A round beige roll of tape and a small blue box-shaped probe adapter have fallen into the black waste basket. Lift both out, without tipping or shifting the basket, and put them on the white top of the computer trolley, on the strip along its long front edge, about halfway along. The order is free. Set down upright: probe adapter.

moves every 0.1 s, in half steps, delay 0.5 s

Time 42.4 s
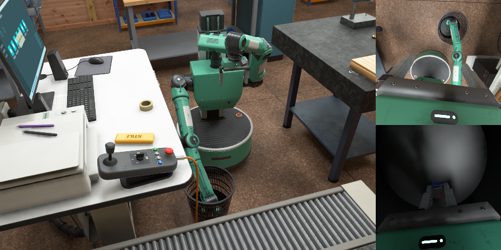C537 R515928559500600507600500502025e486815622 L545693584499600500401499489110e589681654

R500460504e504468504 L502462504e500466496
R500452502e496458498 L502454502e496462494
R498446504e483448489 L500448502e486464495
R498446502e487450491 L500450502e486464497
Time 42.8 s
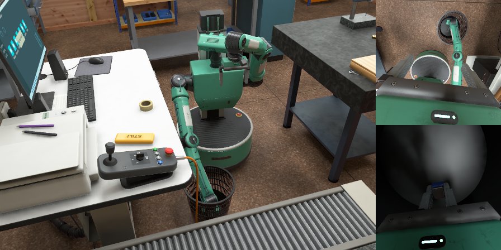C537 R514927559500600507600500502025e485814621 L545692584499600500401499489110e588680654

R500452500e500460500 L500456502e496462496
R500458502e506466506 L502460502e500464494
R500458502e504464504 L500458502e498464496
R500454502e502462502 L500456504e494462498
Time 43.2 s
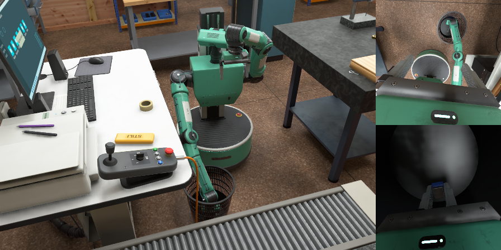C537 R514917559500600507600500502025e483802620 L545682584499600500401499489110e587671654

R500456502e506464504 L500458504e500464494
R500456502e506464504 L500458502e498464494
R500456502e502462502 L502458502e494462496
R498456500e504462502 L500458504e496464496
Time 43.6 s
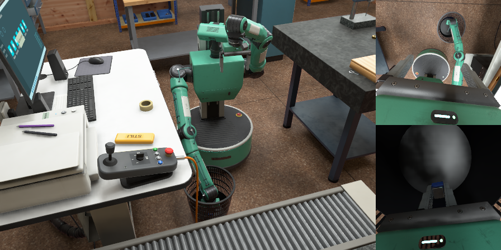C537 R514908559500600507600500502025e482795619 L545673584499600500401499489110e587664654

R500460502e508466505 L500460504e501466492
R500458504e506466504 L502460502e499466492
R500456504e502464504 L502458502e496464494
R498454500e504462504 L500458502e496464494
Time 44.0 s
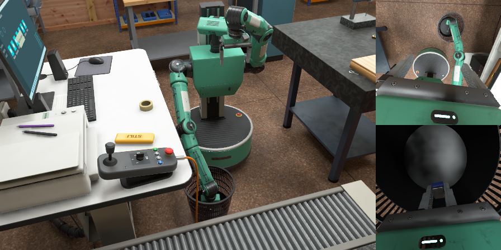C537 R515899559500600507600500502025e482786619 L545664584499600500401499489110e586655654

R500456502e506464506 L500458504e499466492
R500456502e506464504 L500458502e498464494
R500456504e508464505 L500458502e499464492
R500454502e506462504 L500458504e500462494
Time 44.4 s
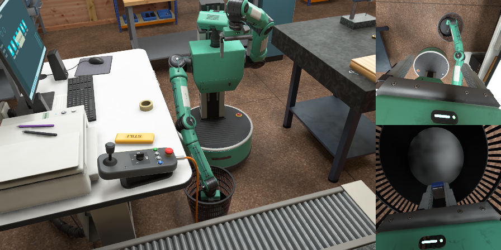C537 R514891559500600507600500502025e482777619 L545655584499600500401499489110e587646655

R498456502e506464504 L502458504e500464494
R498458502e511468507 L502460504e503466492
R500466502e523478516 L500468502e510464493
R500474502e525488518 L502478502e508472495
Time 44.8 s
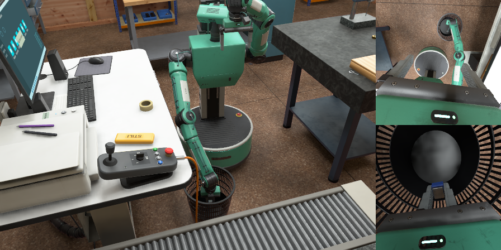C537 R514880559500600507600500502025e482765619 L545645584499600500401499489110e587634654

R500484502e515494511 L502488504e502488496
Re506500504 Le498502494
hold
L500496502
